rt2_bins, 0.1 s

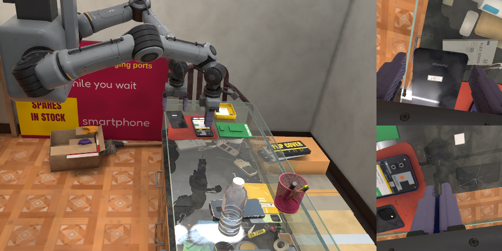R 621 -75 1060, 0 0 -100, 0 -100 0, 9. L 510 182 987, 0 0 -100, 100 7 0, 85. Base. Camera 348 -1236 1723, 14 85 -50, 99 -11 9

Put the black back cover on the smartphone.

0 128 128 128 128 128 128 255 129 128 125 129 128 130 24 128 128 128
